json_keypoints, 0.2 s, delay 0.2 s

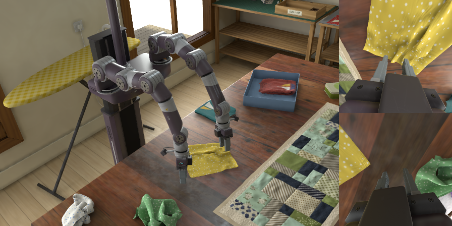R 556 -203 58, 15 -17 -97, 60 -77 23, 40. L 575 102 58, 13 -5 -99, -92 37 -13, 40. Base. Camera 1366 -1011 1214, -60 57 -56, 72 69 -9
{"right": {"points": [537.9, -182.8, 174.3, 538.0, -180.5, 50.7, 574.0, -226.3, 64.3]}, "left": {"points": [559.6, 107.8, 177.0, 547.3, 113.0, 54.1, 602.1, 90.8, 62.1]}, "base": [0.0, 0.0, 0.000]}

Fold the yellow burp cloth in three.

{"right": {"points": [540.4, -129.7, 188.4, 522.7, -118.0, 66.6, 568.7, -156.0, 70.9]}, "left": {"points": [559.9, 107.1, 178.4, 547.4, 112.4, 55.5, 602.2, 90.2, 63.5]}, "base": [0.0, 0.1, 0.000]}
